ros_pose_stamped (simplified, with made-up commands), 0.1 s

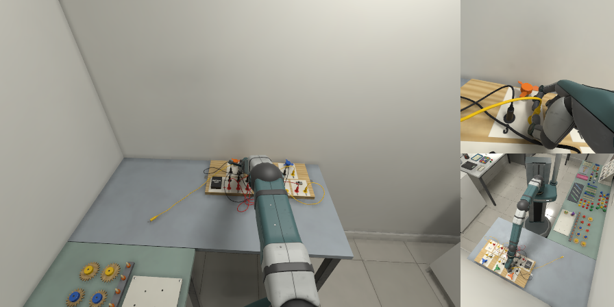R 808 -227 36, 34 25 -91, 68 -73 6, 0, tips 16 35 106, 26 54 108, 7 45 63. Base. Camera 19 142 873, 72 -29 -63, -37 -93 0
pose: {position: {x: 0.8079, y: -0.2269, z: 0.0358}, orientation: {x: -0.906, y: -0.365, z: -0.210, w: 0.054}}
gripper: {position: 0.0000}
thumb: {thumb_x: 0.0161, thumb_y: 0.0348, thumb_z: 0.1062}
index: {index_x: 0.0255, index_y: 0.0543, index_z: 0.1080}
middle: {middle_x: 0.0065, middle_y: 0.0446, middle_z: 0.0628}
base: {forward: 0.0000, left: 0.0000, turn_left: 0.000}

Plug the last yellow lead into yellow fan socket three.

pose: {position: {x: 0.8095, y: -0.2285, z: 0.0347}, orientation: {x: -0.905, y: -0.364, z: -0.213, w: 0.052}}
thumb: {thumb_x: 0.0211, thumb_y: 0.0617, thumb_z: 0.0872}
index: {index_x: 0.0235, index_y: 0.0333, index_z: 0.0910}
middle: {middle_x: 0.0065, middle_y: 0.0444, middle_z: 0.0633}
